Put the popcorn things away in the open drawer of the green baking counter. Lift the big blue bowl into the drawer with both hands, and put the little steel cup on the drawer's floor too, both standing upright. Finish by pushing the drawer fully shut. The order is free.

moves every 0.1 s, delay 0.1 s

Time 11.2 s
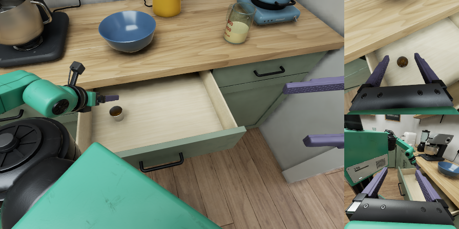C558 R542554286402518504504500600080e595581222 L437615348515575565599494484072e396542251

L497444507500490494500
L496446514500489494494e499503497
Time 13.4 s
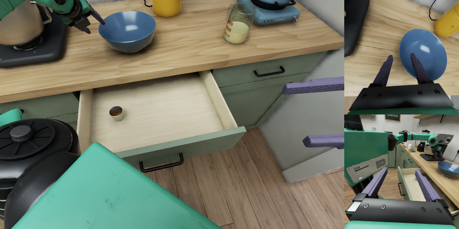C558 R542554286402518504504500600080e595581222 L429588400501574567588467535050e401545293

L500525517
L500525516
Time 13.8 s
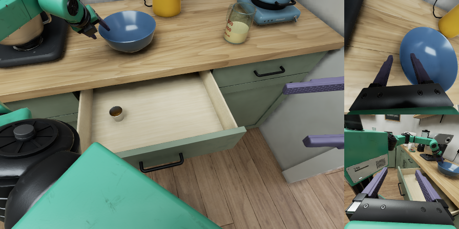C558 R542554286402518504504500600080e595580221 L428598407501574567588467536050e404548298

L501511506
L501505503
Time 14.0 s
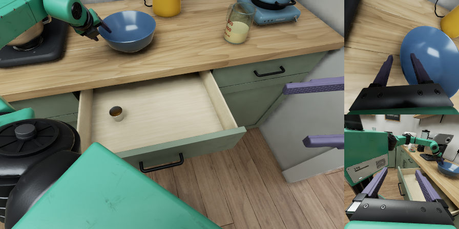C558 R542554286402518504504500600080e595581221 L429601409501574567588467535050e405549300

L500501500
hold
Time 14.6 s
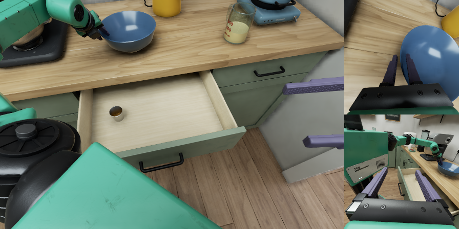C558 R542554286402518504504500600080e595581221 L429601409501574567588467535010e406549301

L500499498
hold
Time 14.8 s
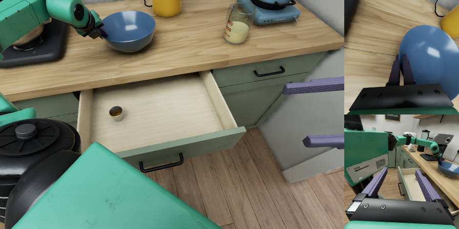C558 R541554286402518504504500600080e595581221 L429601409500574567588467535006e405549301

hold
hold
R499500503499503500500 L502500499501501500500
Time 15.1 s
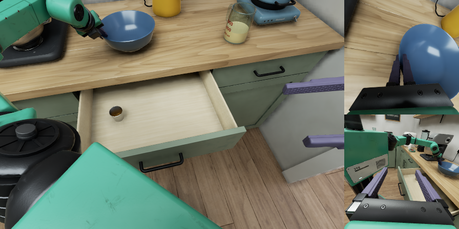C558 R541554286402518504504500600080e595581221 L429601409501574567588467535006e405549301

R498501508498506500500 L505500499501502500500
R496502514496509500500 L509500498500504500500
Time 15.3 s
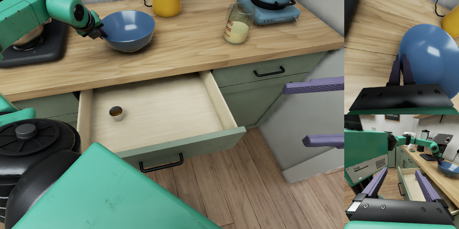C558 R541554287402518506507501600080e595581221 L429601409501574567588467535006e406549301

R496504519494512500495 L513500498500505500500
R496505524493515499500 L516500498500507500500
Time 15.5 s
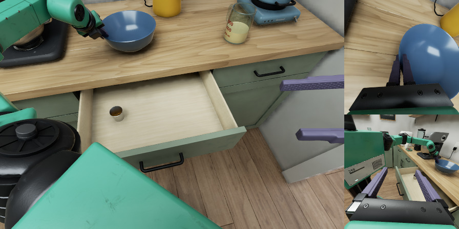C558 R540555291403518513514505599080e596581221 L431602409503574567589468532006e406549301

R495505526493517499497 L519500497501508500500
R494504526493518500500 L522500497501509500500
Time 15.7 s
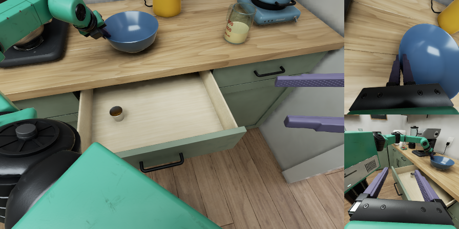C558 R539556296405520523525510596073e596580220 L434601409506574567590468528006e406549301

R495505526492518500500 L524500497500509500500
R496506527492518499500 L526500497500510500500
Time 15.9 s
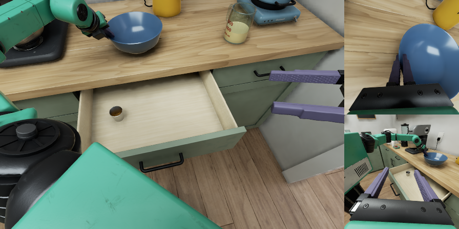C558 R538557302408522534537515592073e596580219 L438601408510574566592468522006e407550302

R496506527492518499496 L527500497501511500500
R496505526493518500500 L529500497501512499500
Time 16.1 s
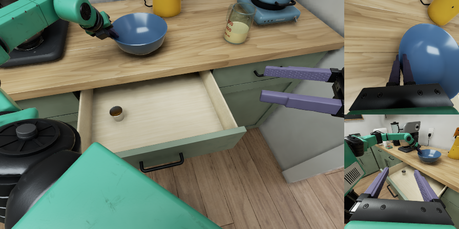C558 R537558308413525543549520585069e597579220 L443602408515574565593468515006e407550302

R496505526493518500500 L528500497501511500500
R496505526492518499500 L528500497501511500500
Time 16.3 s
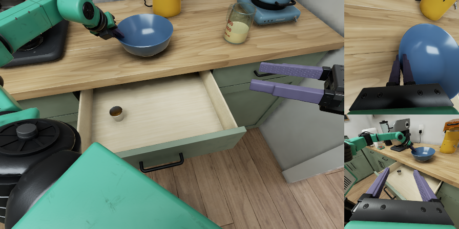C558 R536560314420528553559525577069e597578221 L449602408521574564594467507006e408551304

R496505526492518499496 L528500497501511500500
R496505526493518499500 L528500497501510500500
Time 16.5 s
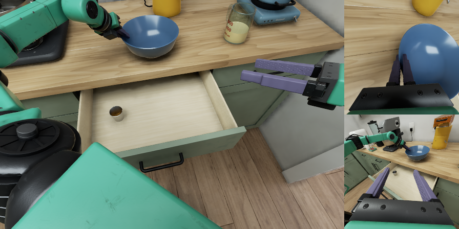C558 R535561320427532561568529567065e598575223 L454602407525574562595468500006e409552305

R497505525493518500500 L528500497501510500500
R497505525492518500500 L529500497501510500500
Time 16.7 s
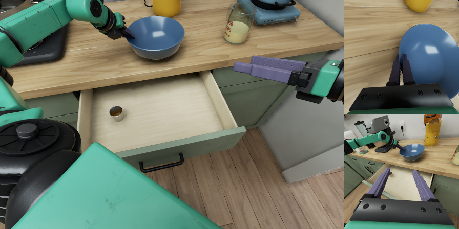C558 R534562325436535568576531556065e598572226 L460602407530574560594468493006e410553306

R497506525492518499495 L528500497501510499500
R497506525492518499500 L527500497501510499500
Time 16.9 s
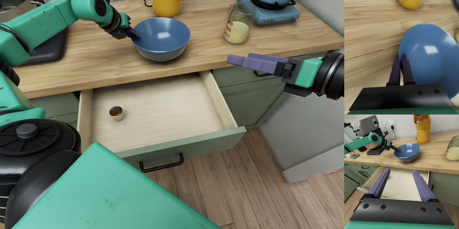C558 R533564331445540573583535544060e598568231 L465602406534574558594468486006e412554308

R497505524492518499500 L527500496501510500500
R497506523492518499500 L527500496501509500500
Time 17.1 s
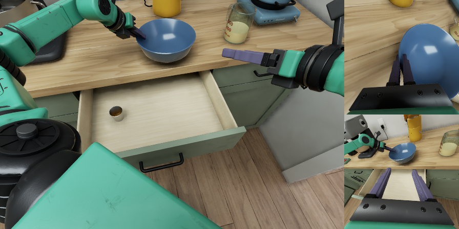C558 R532565336454544577588536531060e597565236 L470601406538574555592468479006e414555309

R498506523492518499495 L527500496500509499500
R498507524492518499500 L526500496500508499500
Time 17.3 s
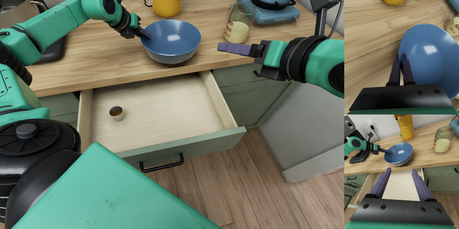C558 R531567342465549580591537518055e595561243 L475602405542574553591468473006e416556311

R499507524492518499495 L523500496500507500500
R498509524492518499500 L519500496500506500500e508500507
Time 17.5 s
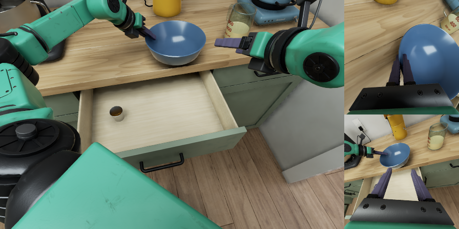C558 R531568347475554580593537504050e590558249 L480602405545574550589467469006e417557312

R498510525492518499500 L516499496501505500500
R498514528492518499500 L513499497501504500500
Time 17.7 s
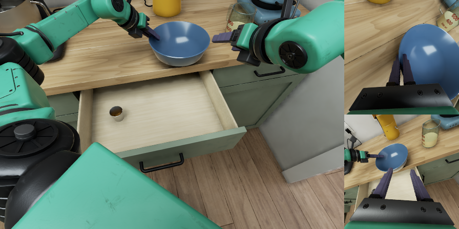C558 R530570353485559579592537490050e585555256 L483602404547574548588467465006e418557313

R498517529492518499500 L510499497500503500500
R499522529494515499500 L507499498
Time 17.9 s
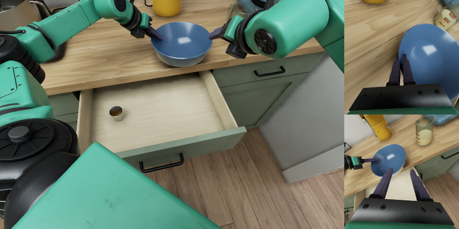C558 R529574359496564577590535476050e577553262 L485602404547574547587468463006e419557314

R500525528495512500500
R501522521497508500500
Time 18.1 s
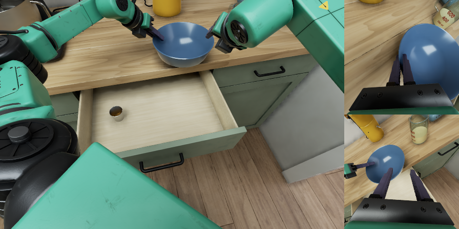C558 R529579365504567574588533465050e570553267 L486602404548574547587468462005e420557314

R501517513
R501509505500501500500
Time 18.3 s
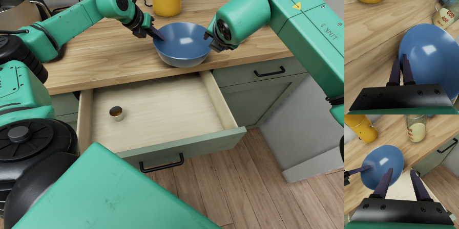C558 R529583370508569572586533460050e566554268 L486602404548574547587468462005e420557314

R501503500
hold
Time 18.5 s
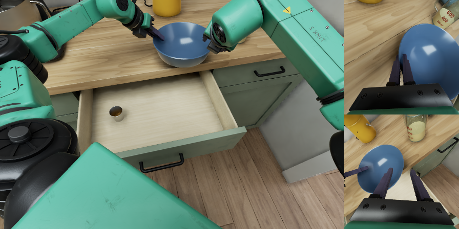C558 R529585371508569572585533460050e566554268 L486602404548574547587468462005e420557314

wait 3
R501499498
R501498497
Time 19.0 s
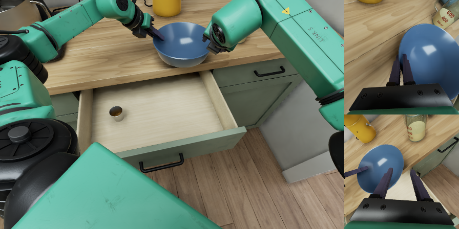C558 R529585371508569572585533460050e566554269 L486602404548574547587468462005e419557314

hold
hold
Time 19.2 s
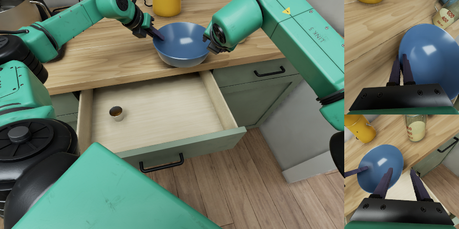C558 R529585371508569572585533460050e566554268 L486602404548574547587468462005e419557314

hold
R502505504
R502511510500499500500
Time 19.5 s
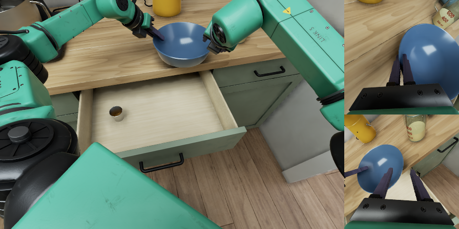C558 R529585371508569572585533460050e566554269 L486602404548574547587468462005e419557314

R503519517
R503523521501498500500
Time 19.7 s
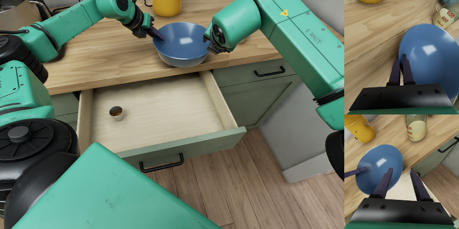C558 R530588374507569572586533460050e563555270 L486602404548574547587468462005e419557314

R503522520501498500500
R503519517
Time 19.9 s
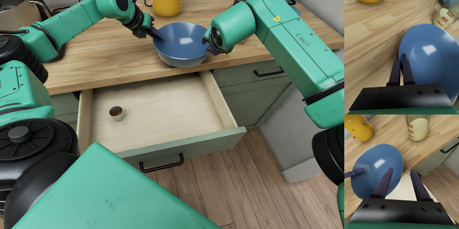C558 R530594379506569572586533461050e558557271 L486602404548574547587468462005e419557314

R502514513501499500500
R501511509
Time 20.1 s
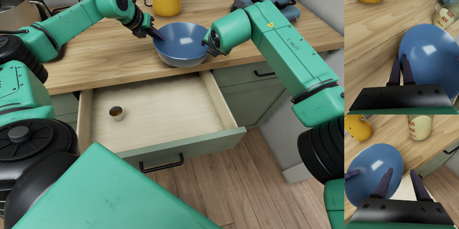C558 R531597383506569572587532462050e554557272 L486602404548574547587468462005e419557314

R501506504500499500500
hold
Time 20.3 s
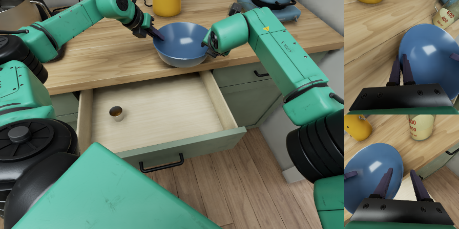C558 R531600385505569572587532463050e552557272 L486602404548574547587468462005e419557314

hold
R501498498501500500460
